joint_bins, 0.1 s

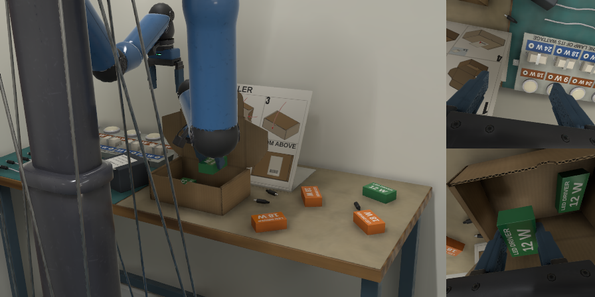R joints -42 -5 104 -13 -83 41, 399 -1 117, 35 0 -94, -1 100 0, 44. L joints 8 30 83 0 -113 -8, 597 288 257, 0 0 -100, 0 100 0, 94. Torso joints 818. Base. Camera -847 -801 670, 81 49 -33, 51 -86 -3

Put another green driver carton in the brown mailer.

122 134 122 126 126 135 105 128 128 128 128 128 128 255 128 128 128 128
